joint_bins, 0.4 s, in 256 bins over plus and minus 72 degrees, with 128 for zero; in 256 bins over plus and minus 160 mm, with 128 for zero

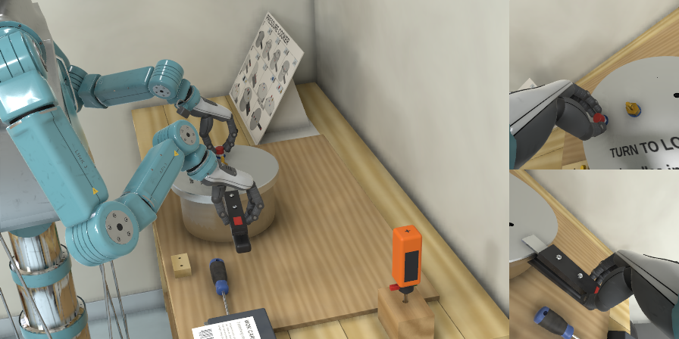R joints 15 28 -45 115 -2 -84 60, 401 -159 157, 0 0 -100, 98 -18 0, 27, tips 15 24 124, 21 66 125, 4 66 125. L joints 21 21 -41 106 0 -83 53, 456 143 170, 0 -1 -100, -99 -15 0, 19, tips 15 -29 124, 23 -63 125, 6 -64 125. Torso joints 479. Base. Camera 34 -1503 994, 26 85 -46, 94 -33 -7

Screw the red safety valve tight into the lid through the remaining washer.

128 128 128 128 128 128 128 31 128 128 128 128 128 128 128 128 128 133 101 133 105 96 93 174 39 128 127 128 128 130 129 128 131 128 128 128 128 128
